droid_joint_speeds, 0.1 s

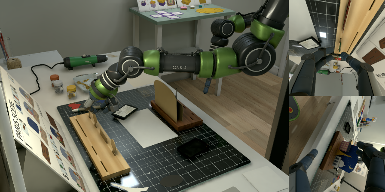R joints -21 -39 121 10 -66 -57, 261 -39 104, 30 79 -54, 6 55 83, 99, tips 0 -59 146, 12 57 146, -12 57 147. L joints 2 11 81 2 -45 -141, 649 177 103, 24 -44 -87, 86 52 -2, 17, tips 0 18 145, 12 -17 147, -12 -17 147. Torso joints 702. Base. Camera 466 1067 634, 3 -88 -47, -100 -4 0

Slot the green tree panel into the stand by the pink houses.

[-0.01, -0.01, 0.01, 0.00, 0.01, 0.01, 0.21, 0.000, 0.000, 0.000, 0.000, 0.000, 0.000, 0.000, 0.000, 0.000, 0.02, 0.00, 0.00, 0.07, 0.04, -0.14, 0.86, 0.000, 0.000, 0.000, 0.000, 0.000, 0.000, 0.000, 0.000, 0.000, 0.000, 0.000, 0.000, 0.00]
